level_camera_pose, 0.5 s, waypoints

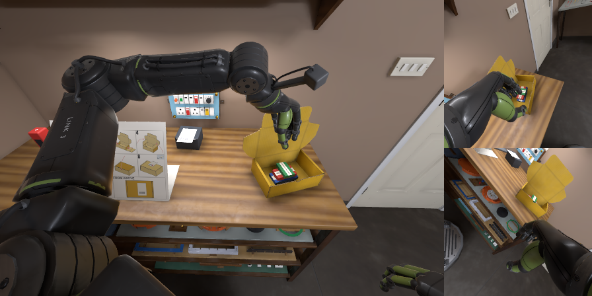R 362 459 56, -1 100 2, -32 -2 95, 63, tips 15 8 125, 21 86 125, 4 86 125, -13 86 121, -27 88 109. L 169 268 351, 24 96 -17, -64 3 -77, 28, tips 15 -25 124, 21 -68 125, 4 -68 125, -12 -69 122, -27 -70 109. Base. Head 31 40. Camera 590, 0 64 77, 100 0 0
R591615264499600502468498595063t500500500i500500500m500500500r500500500l500500500 L542567338524596483436503423028t500500500i500500500m500500500r500500500l500500500 B500500500 E500500

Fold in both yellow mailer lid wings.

R591615264500600502468498595063 L542567338524596483436503423027m500501500r499500499 B569368654
